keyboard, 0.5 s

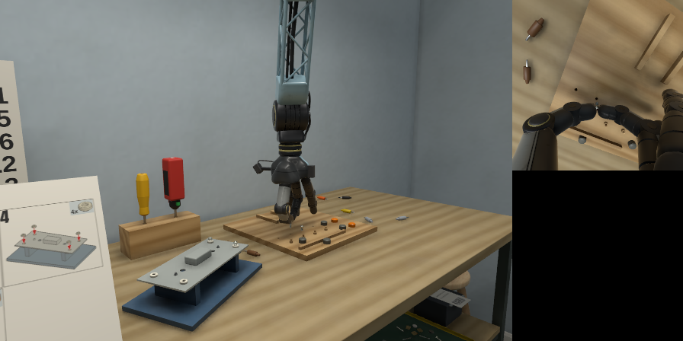R 86 298 949, 0 100 0, 43 0 90, 1, tips 0 -14 158, 30 113 167, 0 10 160, -30 112 167. Camera 349, 0 17 99, 100 2 0

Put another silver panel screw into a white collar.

> a53 r54 s65 q8 x1 index 0 -3 1
